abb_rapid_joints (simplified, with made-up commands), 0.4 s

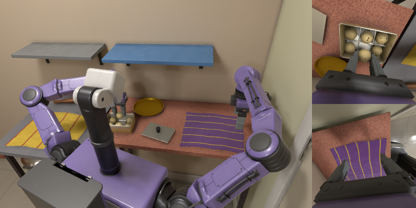R joints 145 41 43 79 -14 -115 -43, 537 -314 909, 0 0 -100, -97 -24 0, 94. L joints 152 59 54 121 83 111 -144, 402 235 867, 8 3 -100, -32 95 0, 36. Torso joints 486. Base. Camera -252 -359 1536, 70 40 -59, 46 -89 -6
T_ROB_R: MoveAbsJ [144.7,40.9,43.2,79.1,-13.8,-115.0,-43.3], v10, fine, tool0;
T_ROB_R: g_MoveTo 94.0;
T_ROB_L: MoveAbsJ [151.8,58.6,53.7,121.1,83.5,111.0,-144.1], v10, fine, tool0;
T_ROB_L: g_MoveTo 35.6;
Set_torso [485.8];
Set_base [0.0,0.0,0.0];

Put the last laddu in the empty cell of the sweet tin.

T_ROB_L: MoveAbsJ [150.2,60.1,52.8,123.3,82.3,108.0,-141.8], v50, fine, tool0;
T_ROB_L: g_MoveTo 33.6;
